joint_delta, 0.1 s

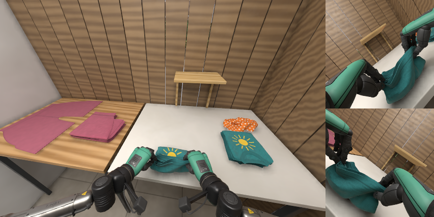R joints 46 54 -84 133 -25 -59 88, 427 -42 884, 51 23 -83, 79 25 56, 2, tips 17 36 125, 21 54 127, 4 51 127, -12 47 122, -27 49 109. L joints 7 63 -45 139 -24 -41 76, 409 105 890, 50 -24 -83, -78 28 -56, 0, tips 15 -40 124, 22 -52 126, 5 -47 123, -13 -47 122, -28 -49 109. Torso joints 266. Base. Camera 136 14 1341, 83 13 -54, 15 -99 -2

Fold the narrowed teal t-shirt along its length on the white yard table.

R456498485481396508544498t504540478i498474488m501485491r500501500l500500500 L422472512476350520570500t505464480i496525488m500506497r500499500l500499500
